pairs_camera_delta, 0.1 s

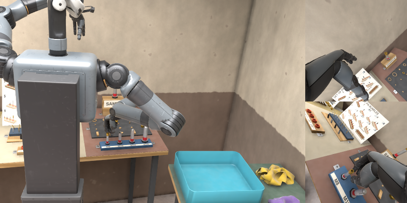R -230 167 1644, -9 92 38, -68 -33 66, 12, tips 17 33 124, 25 62 125, 6 61 125, -13 40 67. L -394 -361 1652, -9 92 38, 11 39 -92, 96, tips 17 13 122, 29 -106 123, 6 -107 125, -18 -107 121. Camera 875, 9 -92 -38

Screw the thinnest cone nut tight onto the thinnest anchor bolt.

R: position x=-9 y=+1 z=-7 rotation rx=+0.1 ry=+0.1 rz=+0.0 thumb thumb_x=+0 thumb_y=+0 thumb_z=+0 index index_x=+0 index_y=-2 index_z=+0 middle middle_x=+0 middle_y=+0 middle_z=+0 ring ring_x=+0 ring_y=+0 ring_z=+0 | L: position x=+0 y=+0 z=-1 rotation rx=+0.0 ry=+0.1 rz=+0.0
